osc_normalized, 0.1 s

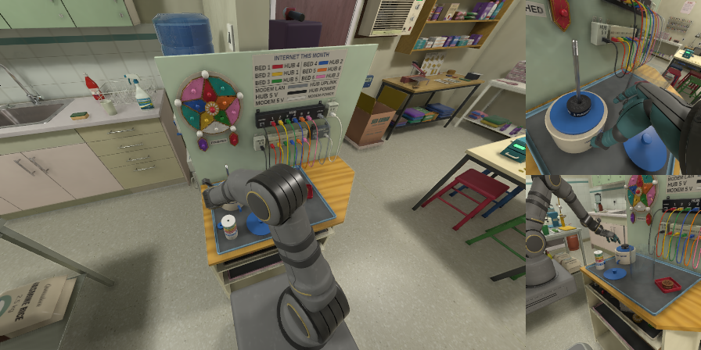R 541 107 170, 51 17 -85, 31 -95 -1, 49, tips 13 -3 104, 13 81 105, 6 37 62. Base. Head -18 44. Camera 18 134 766, 68 -22 -69, -31 -95 0

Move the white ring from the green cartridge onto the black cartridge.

[-0.078, 0.025, -0.008, 0.002, 0.005, -0.062, -0.20, 0.000, 0.000, 0.000, 0.000, 0.000, 0.000, 0.000, 0.000, 0.000, 0.000, 0.000, 0.000, 0.000, 0.000]
